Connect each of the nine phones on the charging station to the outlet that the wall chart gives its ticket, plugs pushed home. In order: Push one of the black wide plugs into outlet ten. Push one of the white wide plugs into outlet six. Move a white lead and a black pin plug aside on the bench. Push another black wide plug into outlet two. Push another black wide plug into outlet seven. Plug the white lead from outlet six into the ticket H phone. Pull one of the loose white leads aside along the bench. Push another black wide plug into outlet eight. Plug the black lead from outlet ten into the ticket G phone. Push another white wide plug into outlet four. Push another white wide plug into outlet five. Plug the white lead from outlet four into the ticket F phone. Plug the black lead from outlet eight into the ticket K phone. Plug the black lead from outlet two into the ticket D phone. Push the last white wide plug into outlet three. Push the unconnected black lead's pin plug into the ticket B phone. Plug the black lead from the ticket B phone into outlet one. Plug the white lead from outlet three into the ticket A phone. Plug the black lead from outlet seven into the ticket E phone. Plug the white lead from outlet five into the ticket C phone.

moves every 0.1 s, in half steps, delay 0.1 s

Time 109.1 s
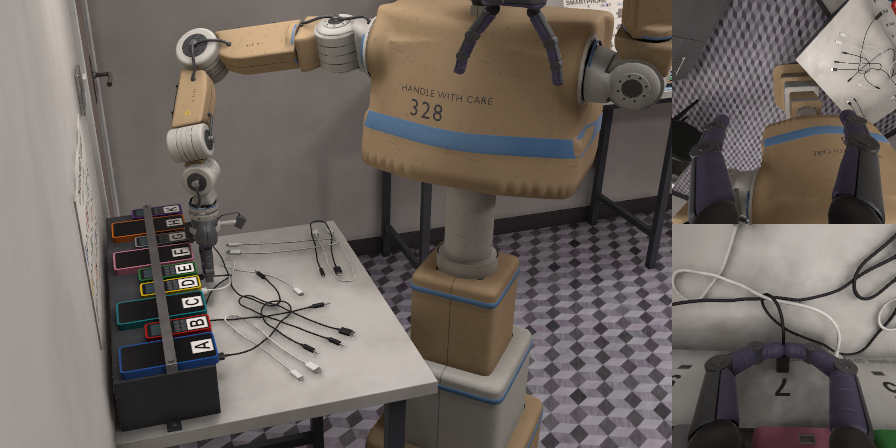C526 R429707612497600499528500404000t500491629i500507630e431597650 L564576536500600500412500547126t500575646i500426647e620517553

R514468504500498500500t500494500
R522452498498488500500t500499499i500503500
R532444492500472500500
R544444478500456500500t500501500
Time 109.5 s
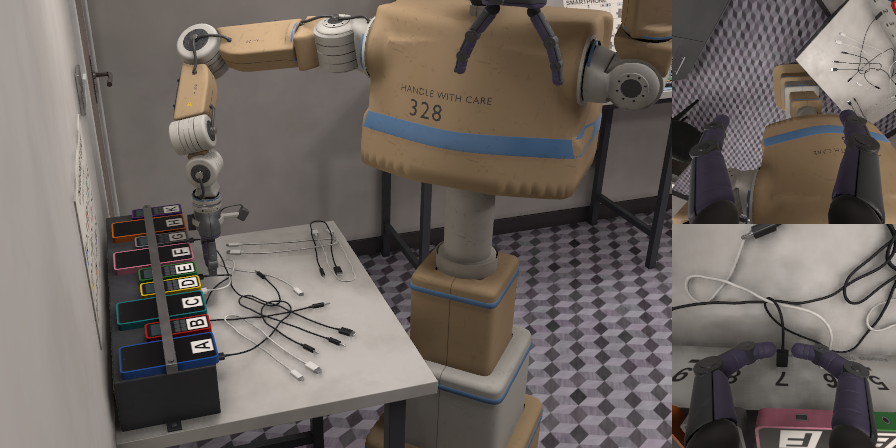C526 R432700612496600498534500406015t500484630i500516631e432594654 L564576536500600500412500547126t500575646i500426647e620517553

R556450464500444500500
R562460456500438500500
R560470454502438500500e486496444
R558476452502436500500e489498432
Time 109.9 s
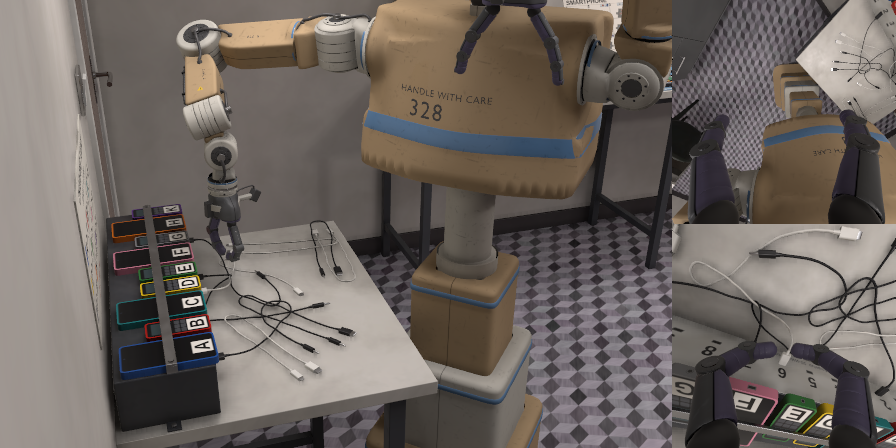C526 R444691604497600497569500428014t500484630i500515630e430593648 L564576536500600500412500547126t500575646i500426647e620517553

R556480452500434500500e493498430
R556484454500436498500
R554484456500436498500
R552484454500436500500
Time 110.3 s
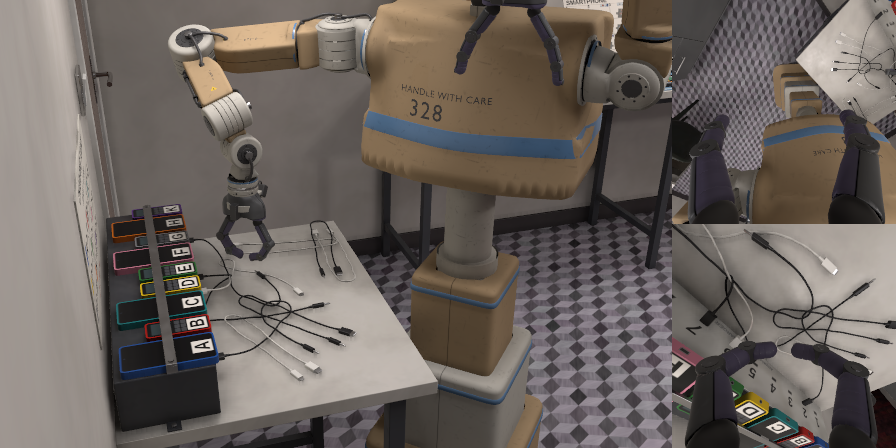C526 R456687594499600496595500469014t500484630i500515630e429593633 L564576536500600500412500547126t500575646i500426647e620517554

R552486454500438500500
R552486454500438498500
R552486454500436498500
R552486454498436500500e519490426
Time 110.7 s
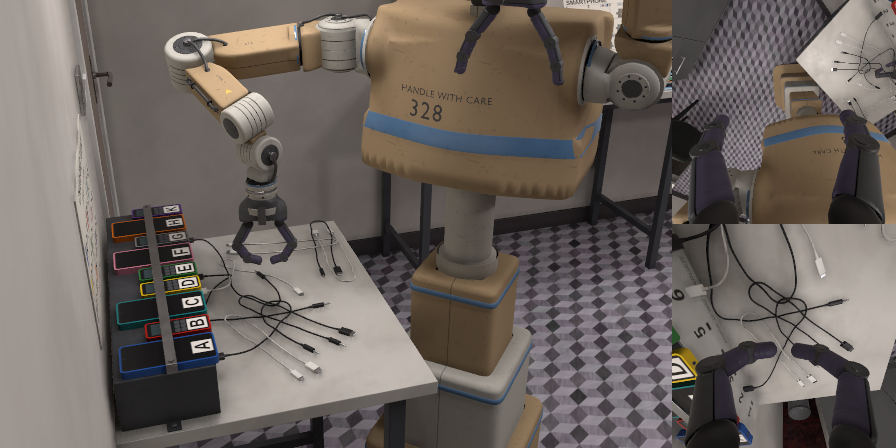C526 R466685584501600496599499516014t500484630i500515630e431593617 L564576536500600500412500547126t500575646i500426647e620517554

R554484452498436500500
R556484450500436500500
R558482446500436500500
R560480444500440498500e541480422
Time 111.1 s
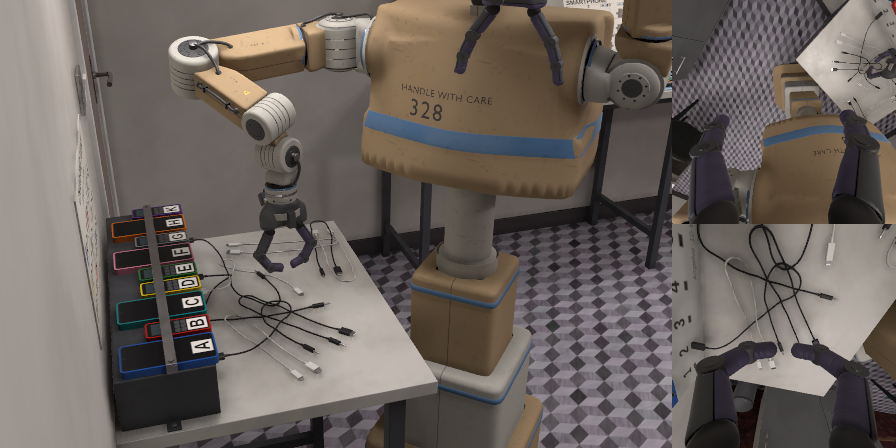C526 R478682573503600497579499561014t500484630i500515630e438591600 L564576536500600500412500547126t500575646i500426647e620517553

R560480446500446498500e547468426
R552482454498456500500e544470438
R540484464498468500500e536482456
R524488480500482500500e516498478
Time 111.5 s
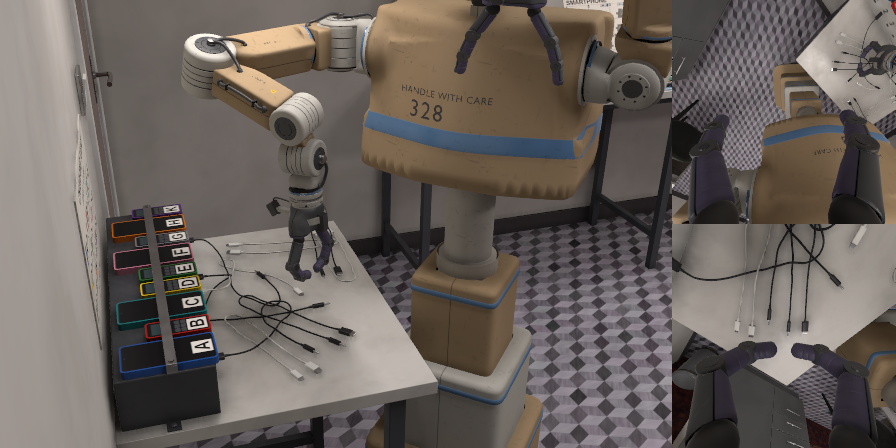C526 R490679562504600498552499586014t500484630i500515630e447585587 L564576536500600500412500547126t500575646i500426647e620517554

R512492492e508500490
hold
hold
hold
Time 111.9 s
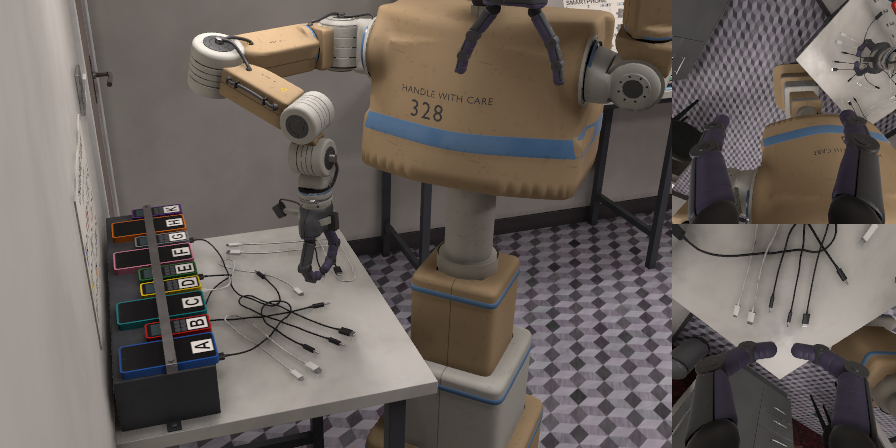C526 R492678560504600499547499588014t500484630i500515630e448585586 L564576536500600500412500547126t500575646i500426647e620517554

hold
hold
B500500493
B499498480
B498497465
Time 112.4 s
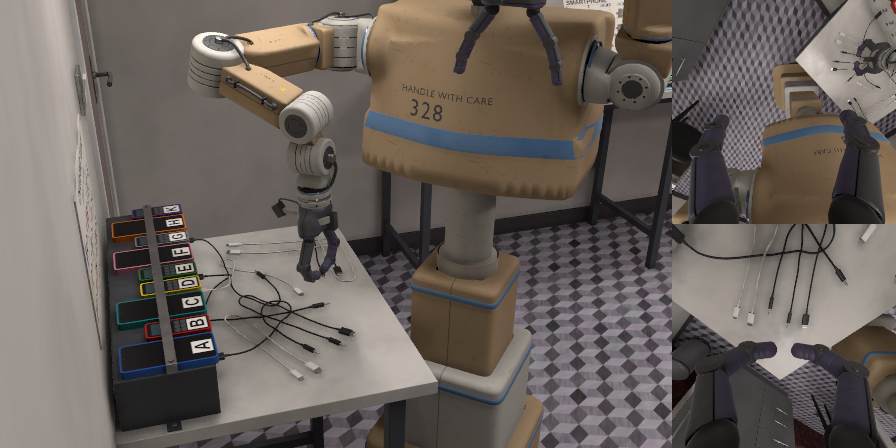C526 R490678562504600499550499587014t500484630i500515630e447585589 L563576536500600500413500549126t500575646i500426647e618517552

B498496452
B497494442
B497493434
B497494430
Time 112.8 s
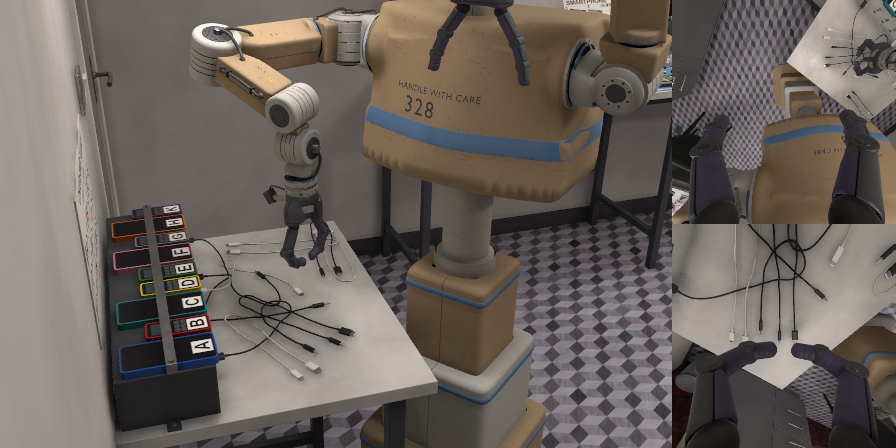C526 R483678578504600498563499578014t500484630i500515630e445585611 L549576540500600500422500563126t500575646i500426647e607517547

B496494426
B496494429
B497494433
B497494439
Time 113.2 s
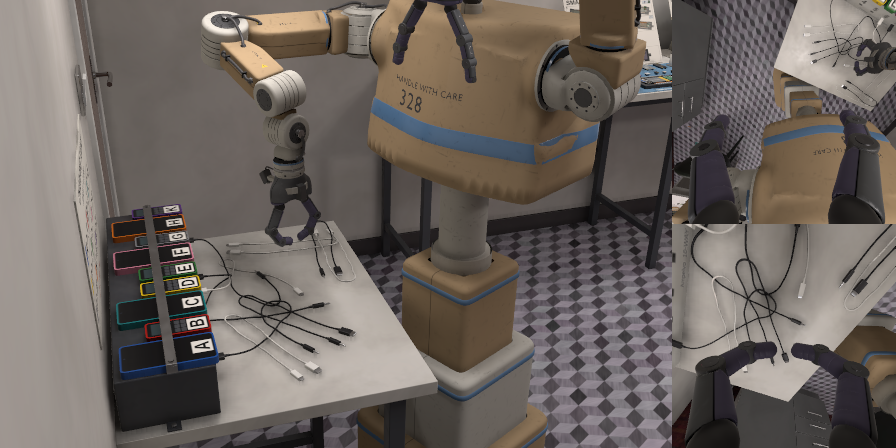C526 R477678600503600497578499562014t500484630i500515630e447585640 L534576548500600500438500578126t500575646i500426647e592517542

B498495452
B498496463
B499498477
B500499490
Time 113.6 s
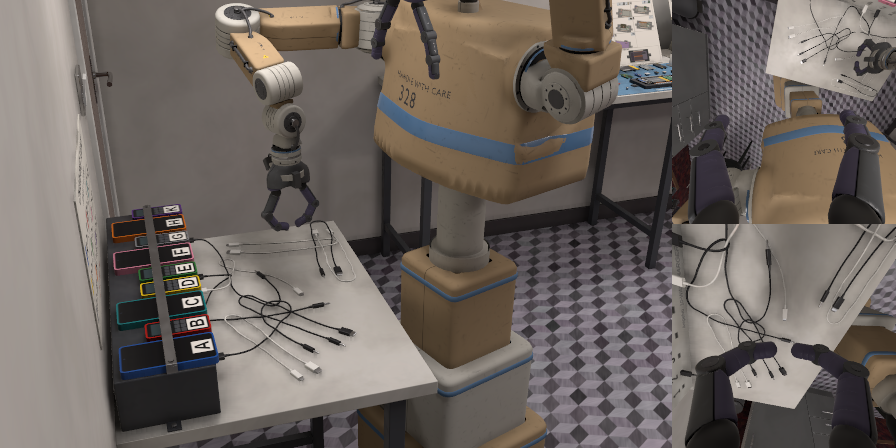C526 R476678612503600496585499553014t500484630i500515630e451585655 L526576554500600500447500585126t500575646i500426647e583517541

hold
hold
hold
R502502500
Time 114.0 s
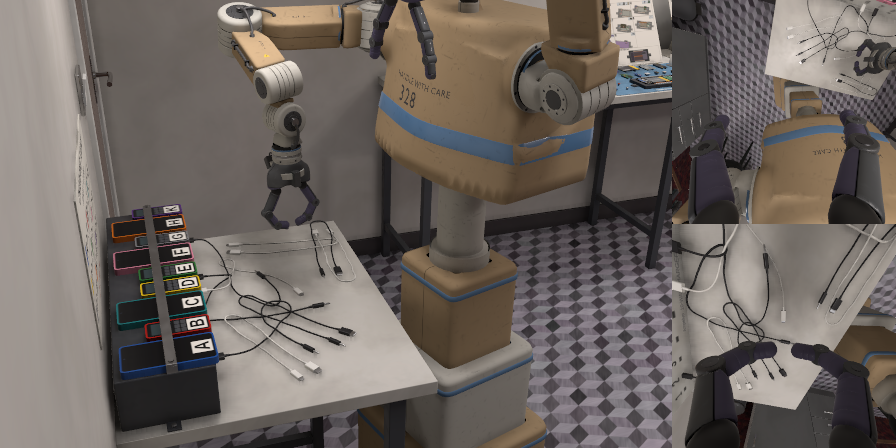C526 R476678612503600497585499552014t500484630i500515630e451585656 L526576554500600500447500585126t500575646i500426647e583517541

R504526500
R506554498
R506578496500500502500
R504590496
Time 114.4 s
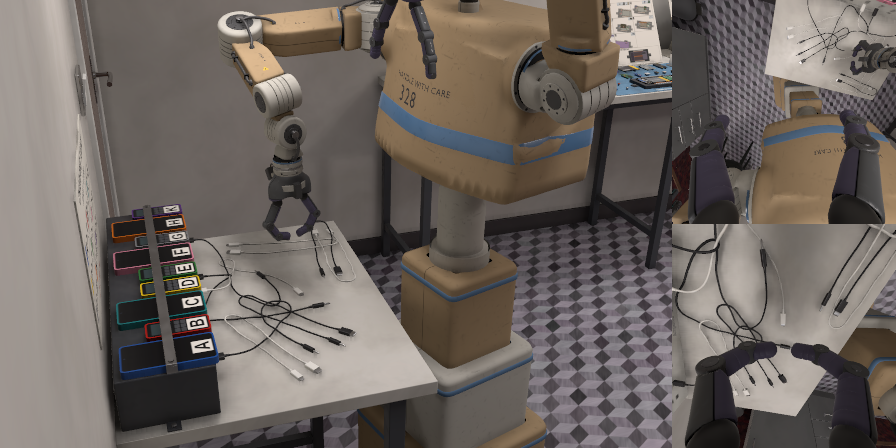C526 R476689611503600497585499552014t500484630i500515630e451593653 L526576554500600500447500585126t500575646i500426647e583517541

R504576496
R504554498
R504526500
hold
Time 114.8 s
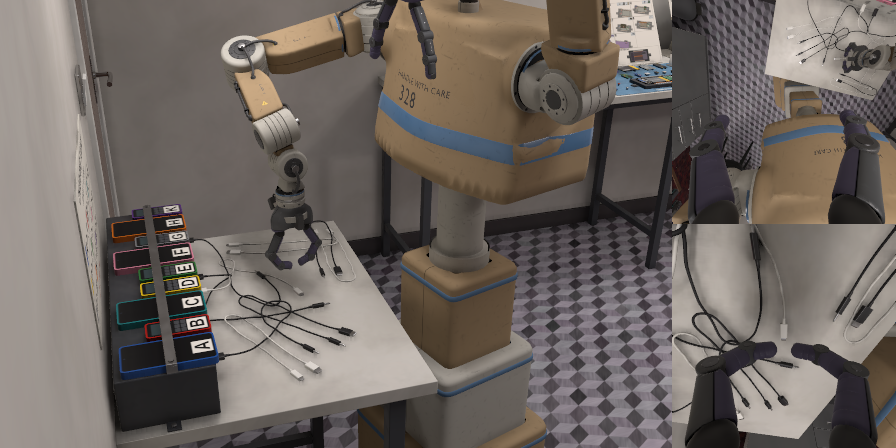C526 R476702610503600497585499552014t500484630i500515630e453602652 L526576554500600500447500585126t500575646i500426647e583517541

R502498500500500502500
hold
hold
hold
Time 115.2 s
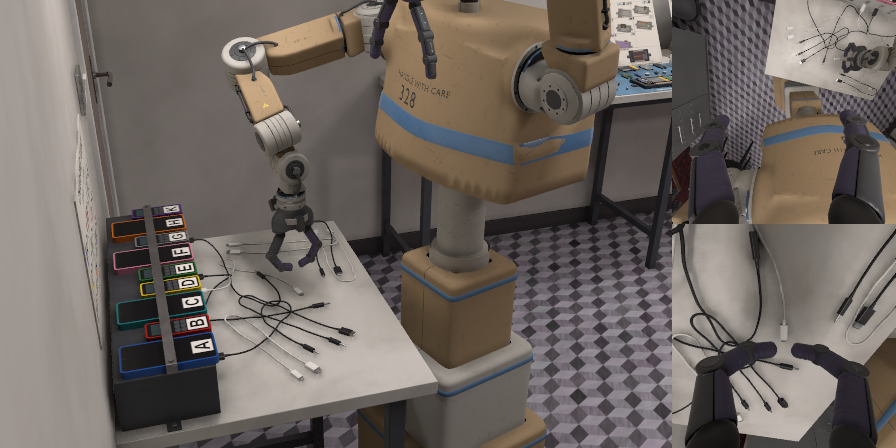C526 R476702610502600497585500552014t500484630i500515630e453603651 L526576554500600500447500585126t500575646i500426647e583517541

hold
R502498502
R502498504
hold
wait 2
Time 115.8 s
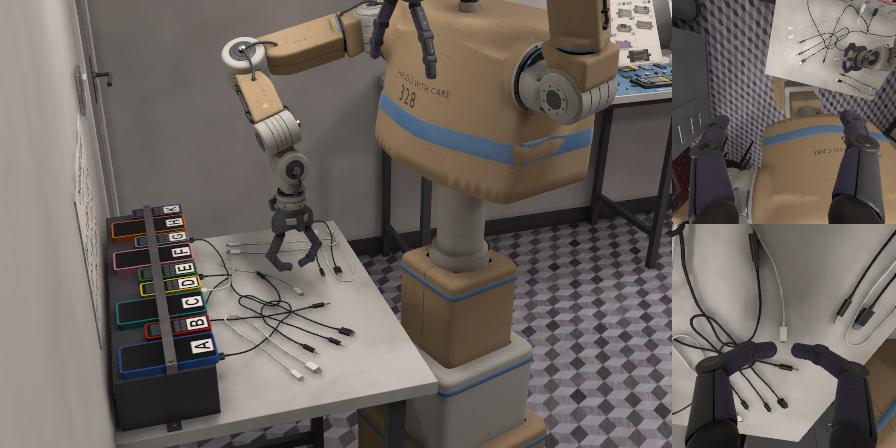C526 R476702611502600497585500552014t500484630i500515630e453603652 L526576554500600500447500585126t500575646i500426647e583517541

R500522504
R496546508500498500500
R496552508
R498548504498498500500
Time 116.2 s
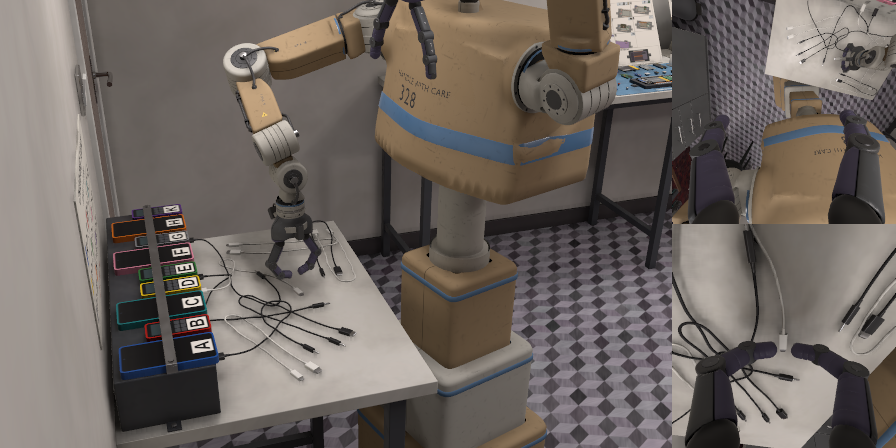C526 R475710612502600498585499553014t500484630i500515630e454608652 L526576554500600500447500585126t500575646i500426647e583517541

R500536502e506518496
R502522502e504508494
Re502504498
R502500500
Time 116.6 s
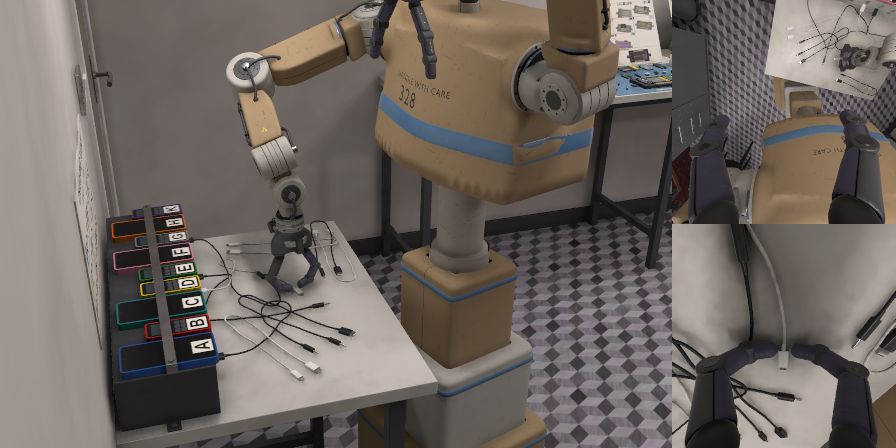C526 R475716612502600497584500554014t500484630i500515630e455611652 L526576554500600500447500585126t500575646i500426647e583517541

hold
Rt500505500i500495500
hold
hold
Rt500503500i500495500
